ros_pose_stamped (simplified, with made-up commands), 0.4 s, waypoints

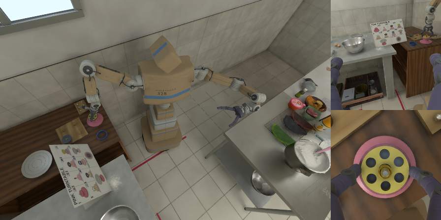R 41 -650 78, -11 -37 -92, -96 27 0, 68, tips 0 -44 147, 0 41 148. L 435 292 368, 8 -99 -7, -100 -7 -5, 126, tips 0 75 146, 0 -74 147. Base. Camera 786 -300 1235, -48 20 -85, 27 96 7
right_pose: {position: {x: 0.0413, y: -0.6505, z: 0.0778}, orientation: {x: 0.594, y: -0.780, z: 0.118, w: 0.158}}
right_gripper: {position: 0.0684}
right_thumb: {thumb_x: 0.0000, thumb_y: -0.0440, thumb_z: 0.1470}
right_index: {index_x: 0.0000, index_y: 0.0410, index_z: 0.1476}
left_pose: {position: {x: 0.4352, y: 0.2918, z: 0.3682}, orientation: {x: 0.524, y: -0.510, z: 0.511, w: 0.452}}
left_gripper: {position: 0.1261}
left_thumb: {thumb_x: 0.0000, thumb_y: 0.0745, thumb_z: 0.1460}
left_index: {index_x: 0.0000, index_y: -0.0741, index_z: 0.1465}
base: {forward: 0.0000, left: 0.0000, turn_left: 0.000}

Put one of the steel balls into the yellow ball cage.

right_pose: {position: {x: 0.0413, y: -0.6506, z: 0.0779}, orientation: {x: 0.594, y: -0.780, z: 0.119, w: 0.158}}
right_gripper: {position: 0.1261}
right_thumb: {thumb_x: 0.0000, thumb_y: -0.0742, thumb_z: 0.1459}
right_index: {index_x: 0.0000, index_y: 0.0737, index_z: 0.1470}
base: {forward: 0.0001, left: 0.0002, turn_left: 0.000}
